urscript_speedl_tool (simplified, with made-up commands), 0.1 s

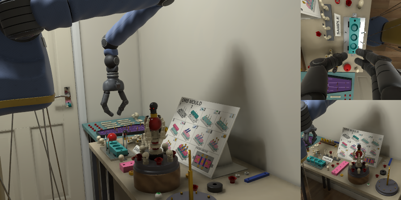R -198 303 1620, 0 100 -5, -93 -2 -36, 20, tips 0 -21 174, 15 22 177, -15 22 177. Base. Camera 505, -1 15 99, 100 5 0

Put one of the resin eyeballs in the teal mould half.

speedl(in_tool([0.099, -0.089, -0.191, 0.03, 0.04, 0.12]), a=5)
rq_move(228)
set_thumb([0.000, -0.110, 0.035])
set_index([0.000, 0.069, 0.023])
set_middle([0.000, 0.063, 0.023])
set_base([0.000, 0.000, 0.00])
